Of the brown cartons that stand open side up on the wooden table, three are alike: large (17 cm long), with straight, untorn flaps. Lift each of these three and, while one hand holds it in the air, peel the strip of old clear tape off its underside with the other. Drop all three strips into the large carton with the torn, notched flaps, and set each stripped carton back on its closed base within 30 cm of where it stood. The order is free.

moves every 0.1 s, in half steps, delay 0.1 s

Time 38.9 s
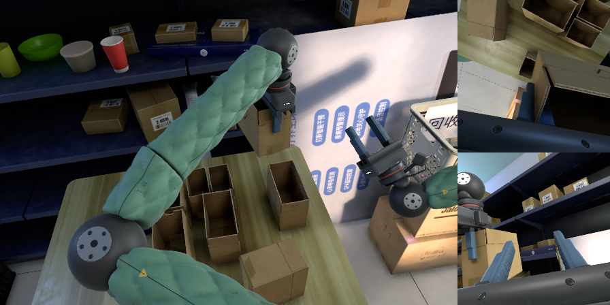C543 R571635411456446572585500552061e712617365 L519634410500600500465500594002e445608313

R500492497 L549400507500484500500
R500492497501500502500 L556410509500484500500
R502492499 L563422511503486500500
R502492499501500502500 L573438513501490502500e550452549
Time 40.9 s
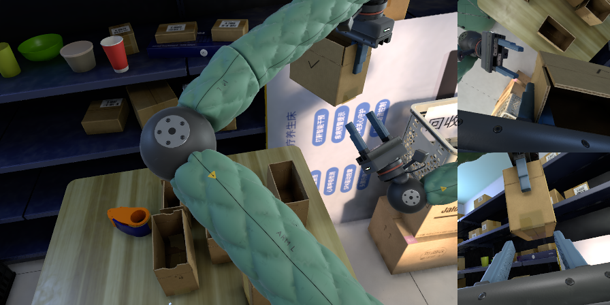C543 R571632412457443570586500552061e711617365 L565604420500600500449500586002e474582339

hold
R485474525e480494504
R471454550e465484505
R472456545e470486504
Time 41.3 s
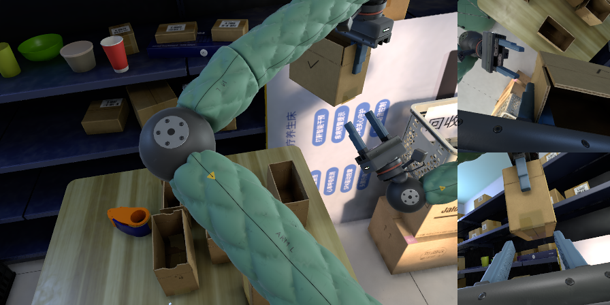C543 R569631414457443570585500552061e710616365 L565604420500600500449500586002e474582339

R486474524e480500504
R496486508e487504503
hold
hold
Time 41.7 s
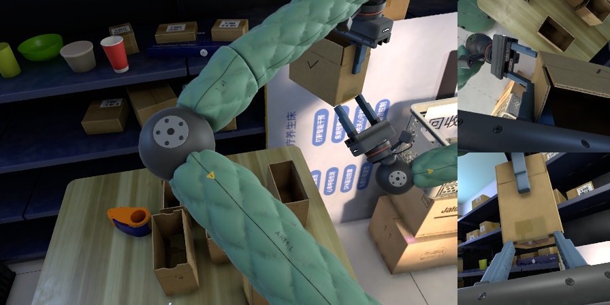C543 R565625421457443570586500552061e706613366 L565604420500600500449500586002e474581339

hold
R500498497500500500460
R500498497500500500460
R502496496501500502460
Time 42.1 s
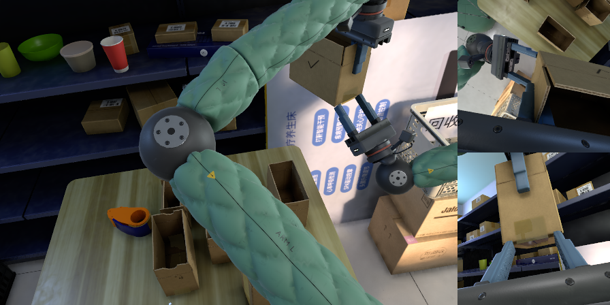C543 R565625421457443570585500552047e706613366 L565604420500600500449500586002e474581339

R503496497501500502460
R503496497500500500490
R503496497500500500490
R503504497507500505490
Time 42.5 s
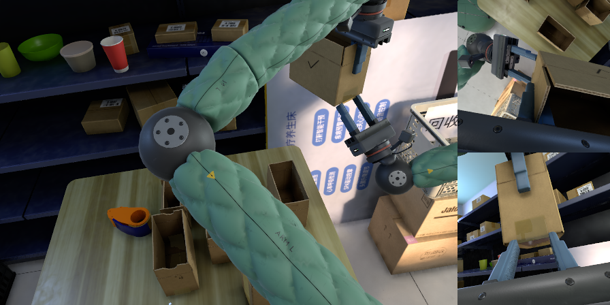C543 R565625421457443570585500552047e706613366 L565604420501600500449500586002e474581339

R503518497517500512500
R500532500525500515500e459560513
R498536504527500517500
R493534511527500517500
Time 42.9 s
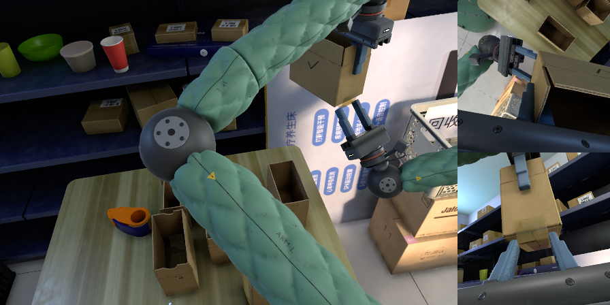C543 R565629421462431561585499552047e703619367 L565604420501600500449501586002e474582339

R491534518527500517500
R491528515519500513511
R497514505
Re481514505
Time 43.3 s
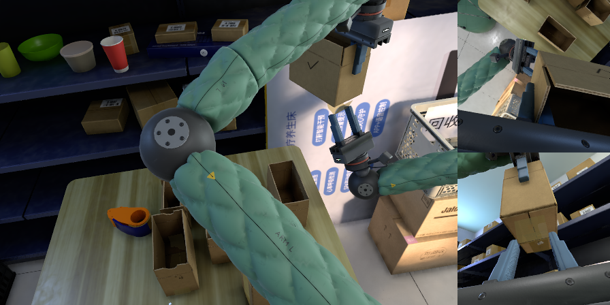C543 R562635425469418549585499552055e693630369 L565604420501600499449501586002e474582339

R505496496
R496488508497500500500
R483476529493500495500
R479470535488500492500
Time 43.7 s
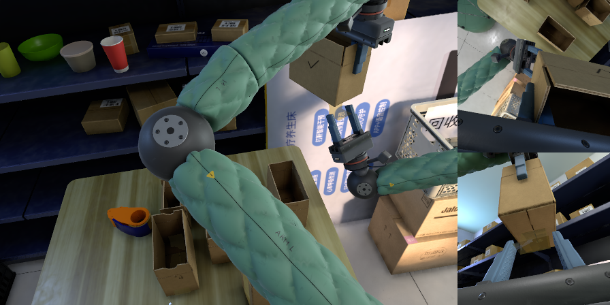C543 R562634426469419550585500552058e692630369 L565604420500600500449500586002e474581339

R488478520484500490500e497484500
R498490501485500491500e504488499
Re500500500
R503494497497500500500
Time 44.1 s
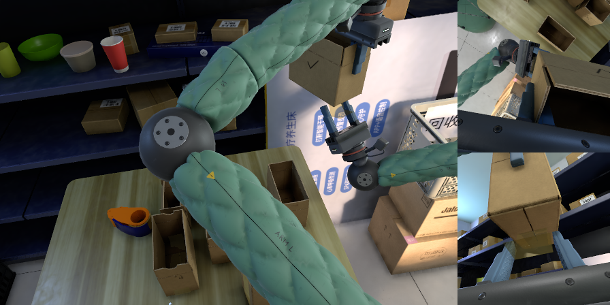C543 R559631430464426558585500552058e693625368 L565604420500600500449500586002e474581339

hold
R500498497500500500460
R502498496500500500460
R502496496500500500460
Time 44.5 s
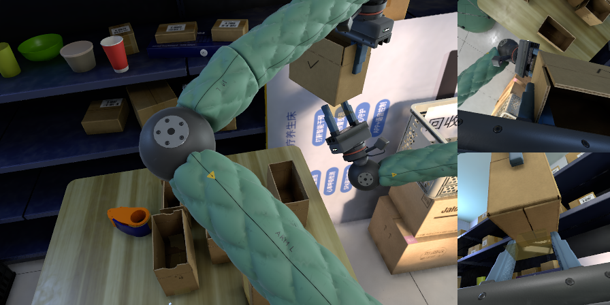C543 R559631430464427558585500552047e693626369 L565604420500600500449500586002e474581339

R503496497500500500490
R498512504499500498490
R489540519496500498490e471532503
R481562531495500497500e457544504
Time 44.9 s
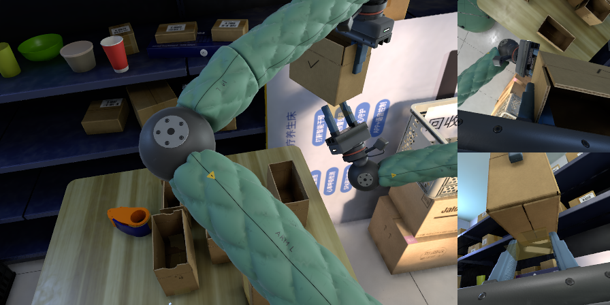C543 R558633431464427559585500552047e693626369 L565604420500600500449500586002e474581339

R479572535493500495500e456552502 Le506506511
R481570531492500496500e460554501
R483572529492500496500e459554500
R486570524488500492500e469548500
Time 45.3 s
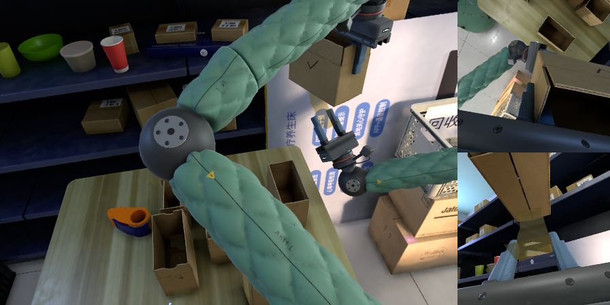C543 R553650440462432562585500552047e685636369 L565604420501600499449502586002e474582339

R492578512479500486500e489538499
R498560504480500488500e499528498 L505496496503500500500
R502526499489500493500e494516499
hold
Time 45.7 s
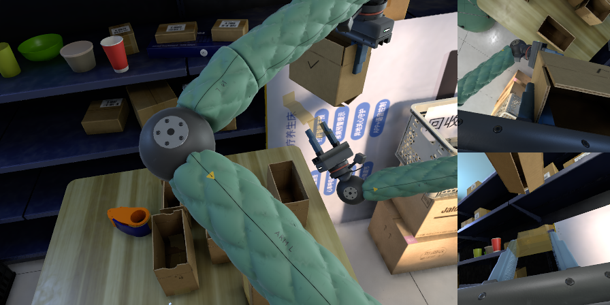C543 R552663442457442569585500552047e685640369 L565604420500600500449500586002e474582339

L500496497
hold
hold
hold
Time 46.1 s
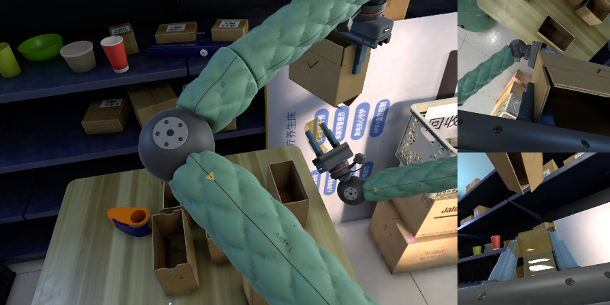C543 R552663442457443570585500552047e685640369 L565604420501600500448500586002e474582339

R500494497
hold
hold
R502496496
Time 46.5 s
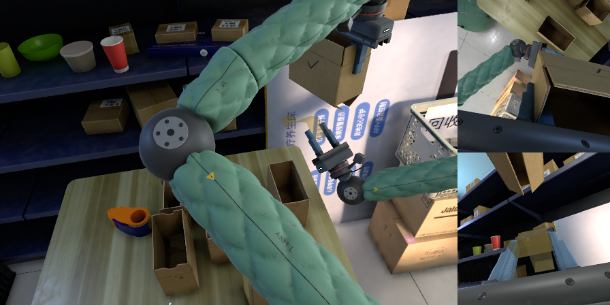C543 R552663442457443570585500552047e685640369 L565604420500600500449500586002e474582339

hold
L496496495
L459496487
L419496476e454526465
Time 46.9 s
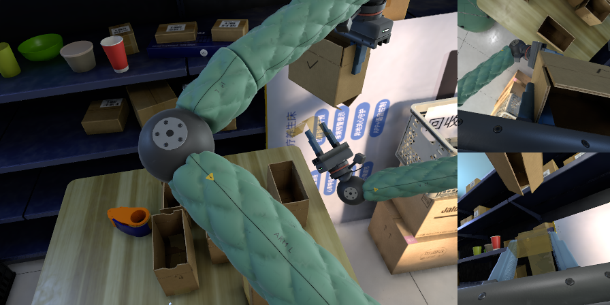C543 R552663442457443570585500552047e685640369 L564604420500600500449500586002e473582339

L392496469e440534451
L391494467e445536454
R503496497 L392494469e448540455
L403502473e455538457
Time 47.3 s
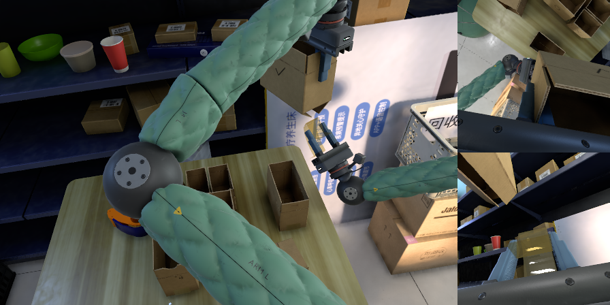C543 R551663442457443570585500552047e685640369 L539604413501600501449500586002e458590325

R507496492497496497500 L418534479500510503500e457546460
R507494487492492493500 L434566482500520503500e460554466
R506492482490488490500 L442586483498526501500e461560467
R505492481491488489500 L445586483500526500500e464558465
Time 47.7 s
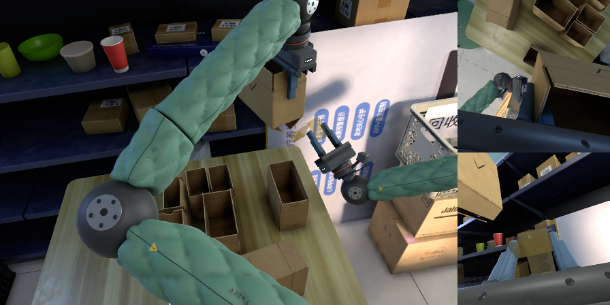C543 R553662441453447570583499555047e688638369 L525614410500600500457500590002e451597318

R506496482491488489500 L444590481500524500500e465562464
R505494481491488489500 L444588481500524500500e469554461
R506494482490488490500 L449590485500522500500
R508494481490488490500 L455590485501520502500
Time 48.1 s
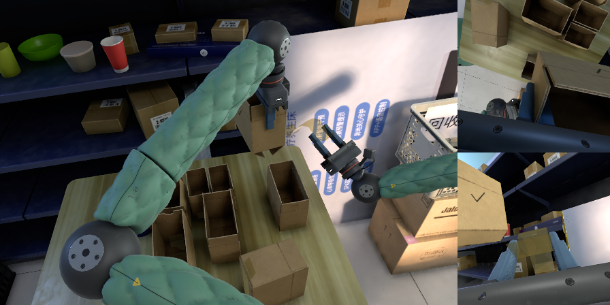C543 R553662437442457569577497563047e695629369 L511636407501600500475500597002e441612306

R506494482490488490500 L463592486501518502500
R506494482491490489500 L470592488500514500500
R508492481491488489500e510470497 L475598492500512500500
R506494482491488489500e507468497 L482598494502508499500
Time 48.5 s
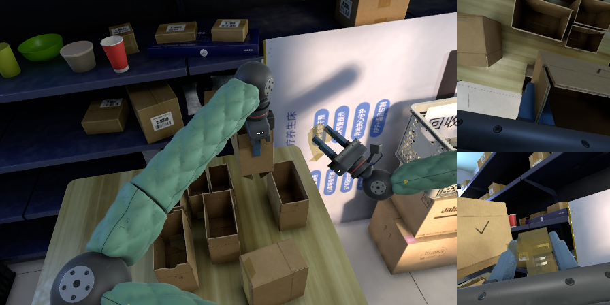C543 R554661433433466566572496570047e701622368 L504656405500600500487500599002e437621299

R506494482490488490500 L488600494503506500500
R508494481490488490500 L495602494
R508494478490488490500 L499604496e503512507
R508494481491488489500 L502602499500500500500
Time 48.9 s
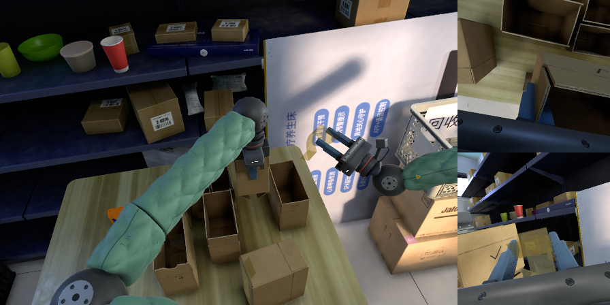C543 R555661430427475563566496575047e704617366 L502676404500600500489500599002e436625296

R506496479491488489500 L502604499
R508494481491490489500 L500606497
R506494479490488490500 L502606496
R505494481490488490500e517498496 L503600497
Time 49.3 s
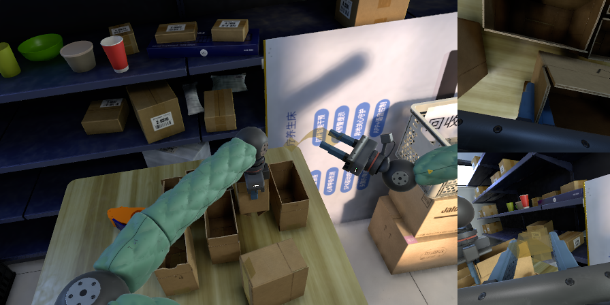C543 R556661427420485558559497580047e708610365 L502699404500600500489500599002e436628297

R508494481490488490500e523508497 L502590499
R509494480491488489500e523512497 L502582499
R508494478491488489500e522516498 L502568496e513502528
R508494481491490492500e517518499 L502552496
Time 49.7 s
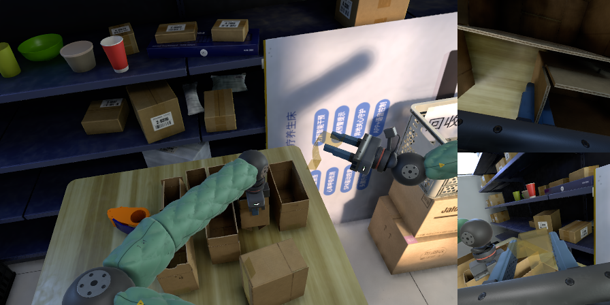C543 R558660423414496551551499586047e716608363 L502720404500600500489500599002e437631301

R504494486493494495500e508516501 L500534497
Re500514503 L500520497500500500520
hold
hold
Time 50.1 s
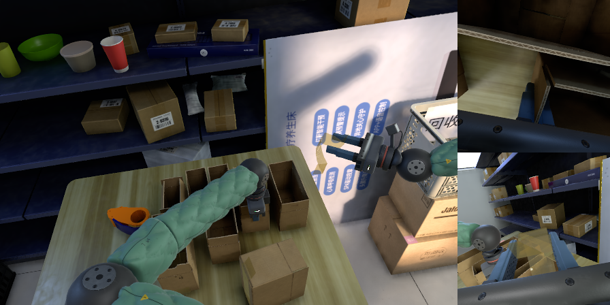C543 R558660421413500549549500587047e718608362 L502725404500600500489500599002e437631302

hold
hold
hold
L503492497
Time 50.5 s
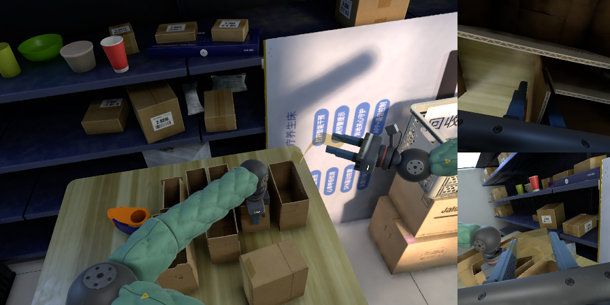C543 R558660421413500549549500587047e718608362 L502726404500600500489500599022e438631302

R502496496 L502494499
hold
hold
hold
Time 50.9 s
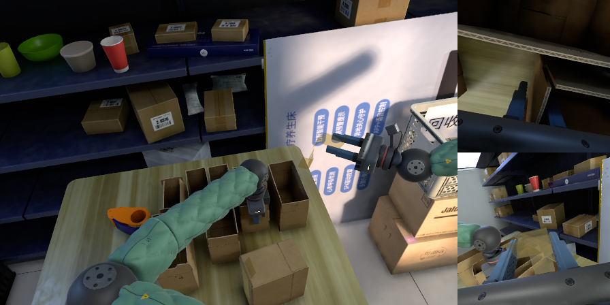C543 R558660421413500549549500587047e718608362 L502726404500600500489500599022e438631302

L500496497
hold
L500494497
hold
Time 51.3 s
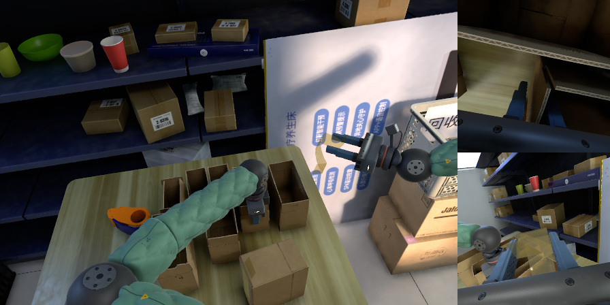C543 R558660421413500549549500587047e718608362 L502726404500600500489500599022e438631302

hold
hold
L502454499500500500511
L502412499
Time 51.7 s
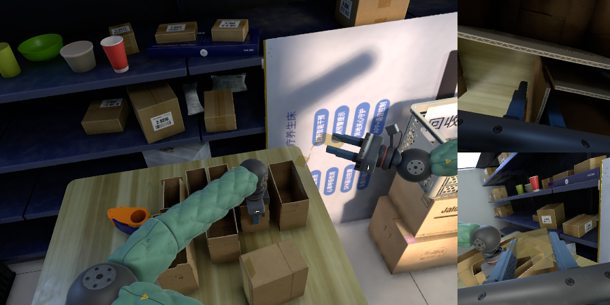C543 R558660421413500549549500587047e718608362 L502725404500600500489500599022e438631302

L503388497
L509392498500502500536
L518398506500506500500
L530406515500512500500e516474536
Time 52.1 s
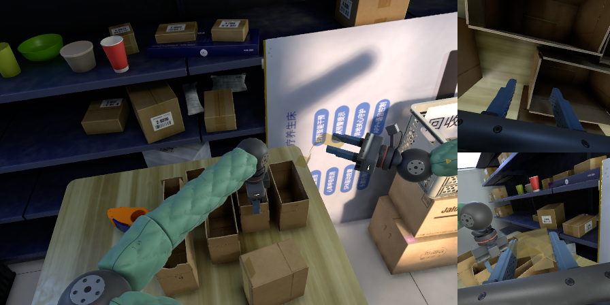C543 R558660421413500549549500587047e718608362 L503703405500600500490500600065e436629298

L546414522498518501500e523466554
L560420529500522500500e529462561
R503496497 L569424531500526500500e535466572
L569424531500528500500e538468572
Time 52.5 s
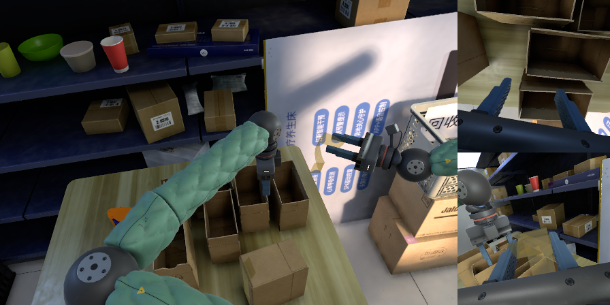C543 R558660421413500549549500587047e718608362 L513686410501600500504500600069e439623305

L573422533500528500500e542460574
L572426532500528500500e545458572
L570424533500528500500
L570426533500528500500
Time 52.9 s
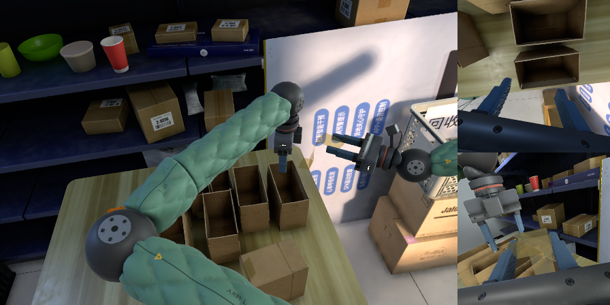C543 R558660421413500549549500587047e718608362 L527671418500600500524500597069e446615318

L572428535502528499500
R499496496 L571432530500526500500
L561448525501522502500
L553472514500518500500e538480544
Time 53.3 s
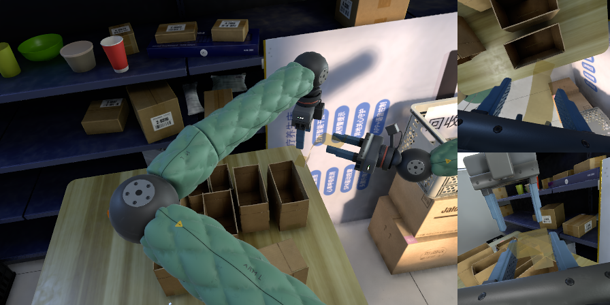C543 R558660421413500549549500587047e717608362 L543656426500600500544500590069e458606332

R502496496 L539500504502510499500e529490533
L530522496502506499500
L524540491
L521548488
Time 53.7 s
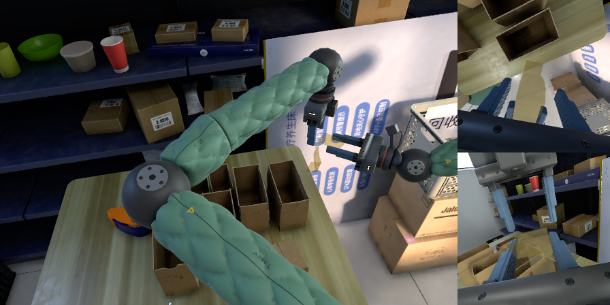C543 R558660421413500549549500587047e717608362 L549659426501600500549500587069e460605335

L520552486
L520546486
L514528491
L506508495
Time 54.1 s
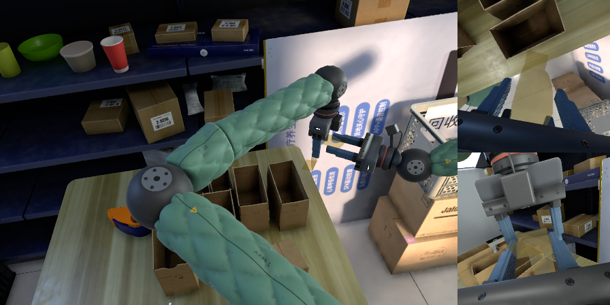C543 R558660421413500549549500587047e718608362 L553669424501600500549500587069e461609337

hold
L502496496500500500460
L500496497500500500460e512494511
L502496499500500500460e509498511
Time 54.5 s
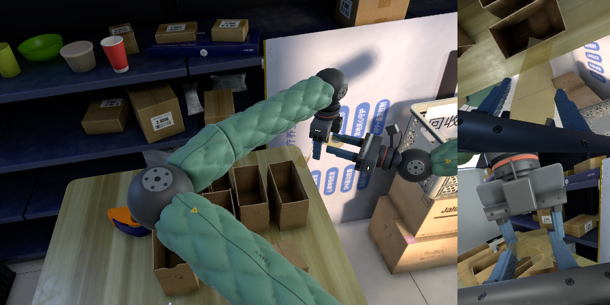C543 R558660421413500549549500587047e718608362 L553670424501600500549500587069e461609337

R503496497 L503494497500500500460e509500511
L503496497500500500490
L503496497500500500490
L502496499500500500490
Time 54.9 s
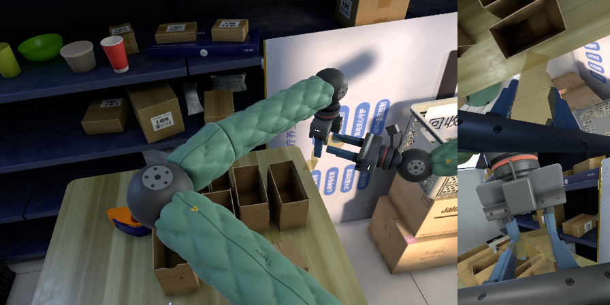C543 R558660421413500549549500587047e718608362 L553670424501600500549500587048e461608337

hold
hold
hold
hold
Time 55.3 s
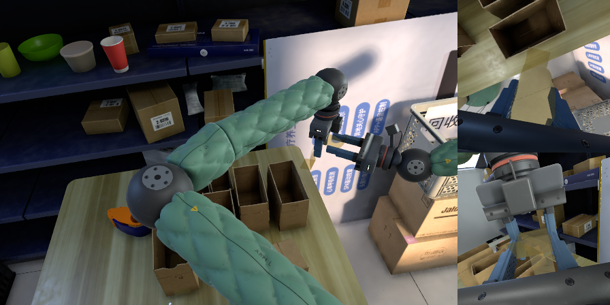C543 R558660421413500549549500587047e718608362 L553670424501600500549500587048e461608337

R502496496500498500514
hold
hold
hold
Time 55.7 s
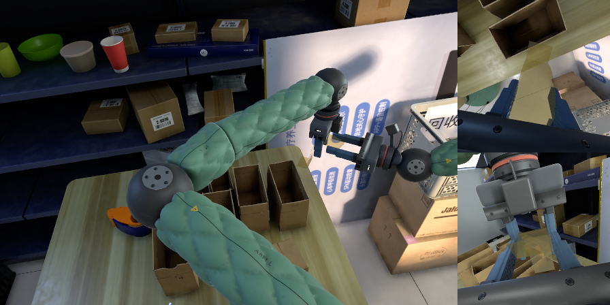C543 R558660421413500549549500587061e718608362 L553670424501600500549500587048e461608337

L502496496
hold
R521494485 L491496502
R558494466e548504487 L476496512
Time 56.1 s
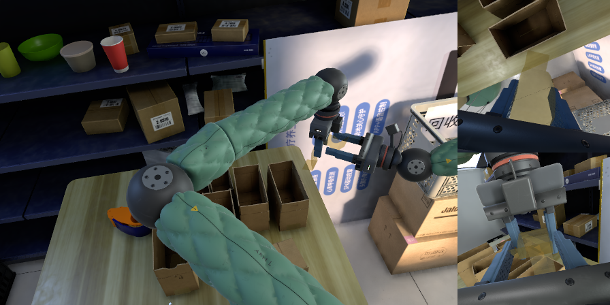C543 R559660421413500548548500587061e718608362 L553670424501600500549500587048e461608337

R565492460504502502500e551502484 L453494502501504502500
R541486472507506505500 L424490476501514502500
R510484487506508508500 L402490456500520500500
R497482493506510508500 L392490449500522500500e445526426
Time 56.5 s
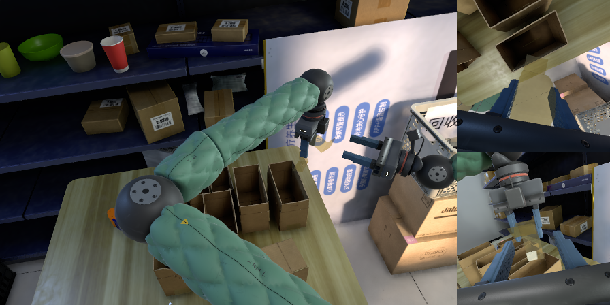C543 R569659415414497551551499586061e727606359 L541669422500600500555500584048e456610331

R501484494508510507500 L396492451500524500500e451522427
R506482495508510507500 L401488451498524501500
R510480497508510509500 L403488450498524501500
R508482494508510509500e483512508 L400490450498522501500
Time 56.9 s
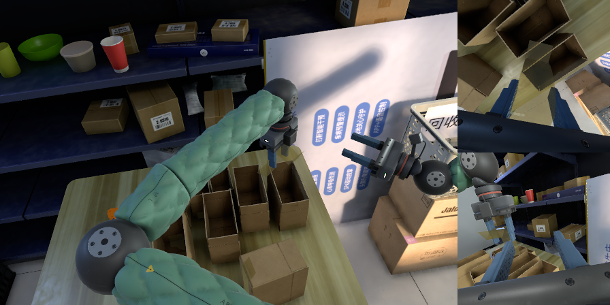C543 R569655414419489557558498582061e726607359 L516668411501600500570500571048e441619309

R504482492506510508500e483510508 L400490450500522500500
R501482492508510507500e479512509 L397490449500524500500
R502482493508510507500 L397490449501524502500
R503482495508510509500 L399490451501522502500
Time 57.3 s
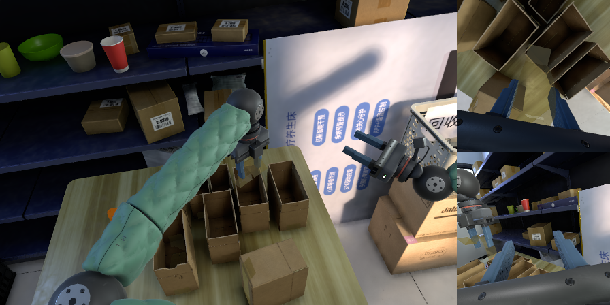C543 R569653413423483562563497578061e724607360 L497667402501600500580499560048e435624295

R506482495508510509500 L399490448498522501500
R505484493508510509500 L400490450498524501500
R505480493508510507500e481514508 L401490451500524500500
R504482492508510507500e481510508 L399488451500522500500
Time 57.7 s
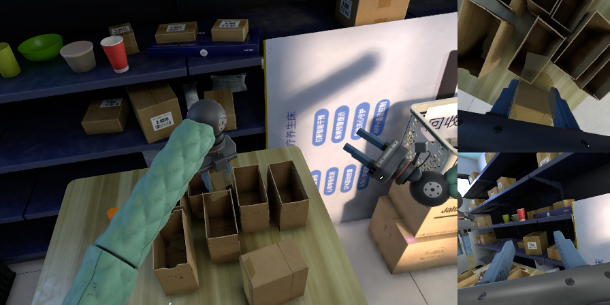C543 R570650413429475566569497573061e723610361 L476665392501600500589500546048e431633278

R504480492509510508500e476514509 L397488449501522502500
R504482492508510509500 L400490450500524503500
R505482493506510508500 L404494452498522501500e498530456
R506484495506510508500 L409500455500520500500
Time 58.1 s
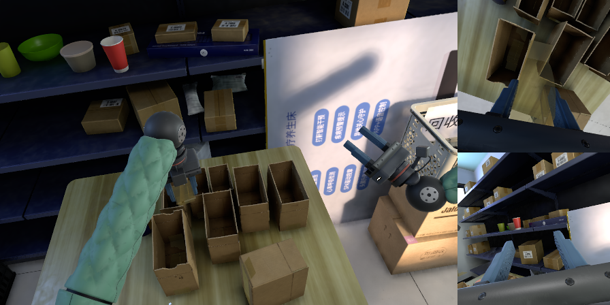C543 R570646412436467570574497567061e720612362 L451664381501600500596500529048e428642261

R505484493506510508500 L426518462500518500500
R505484491509510508500 L446546472500512503500
R505480491509510508500 L469570484500508503500
R505482493506510508500 L487590497e501508492
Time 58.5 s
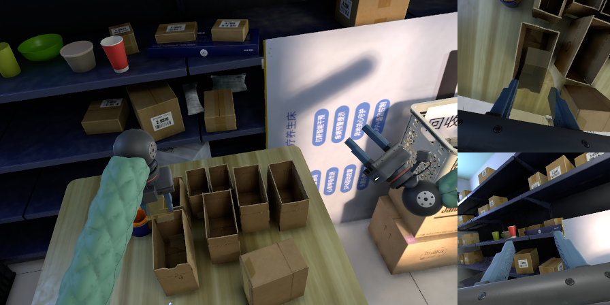C543 R571643410443460572579497561061e718615363 L439673375500600499598500519048e429646252

R505482493506510508500 L496596508e500504500
R505484493509510508500 L498596517e500496516
R507482492509510508500 L498590523e499488524
R505480491508510507500 L497584531502500499500e499482537
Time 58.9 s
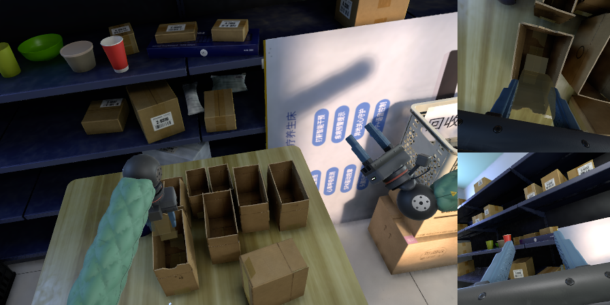C543 R571640410451453573584499555061e716618364 L438694379500600499598500519048e429647253

R504486492505508506500 L497566525502500499514
L499528511
hold
R503494495
